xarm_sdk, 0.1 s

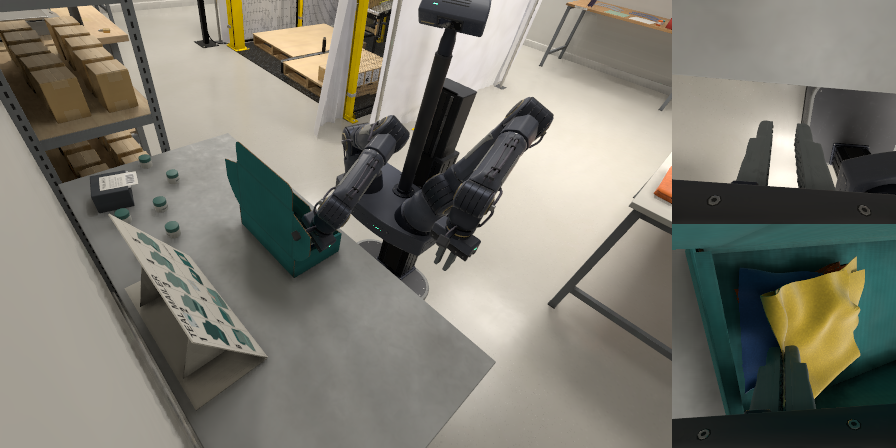R 493 33 66, 0 -44 -90, 1 -90 44, 2. L 317 384 181, 0 -1 -100, 1 -100 1, 18. Base. Camera 992 606 885, -53 -49 -69, -74 66 10
right.set_servo_cartesian([493.1, 33.0, 66.3, 154.0, 0.1, 0.5])
right.set_gripper_position(15)
left.set_servo_cartesian([316.8, 383.7, 181.1, 179.6, 0.1, 0.3])
left.set_gripper_position(136)
base.move(0.0, 0.0, 0.0)

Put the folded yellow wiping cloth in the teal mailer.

right.set_servo_cartesian([493.0, 32.6, 66.4, 153.9, 0.1, 0.5])
right.set_gripper_position(108)
left.set_servo_cartesian([316.7, 383.7, 181.1, 179.7, 0.1, 0.3])
base.move(0.0, 0.1, 0.0)
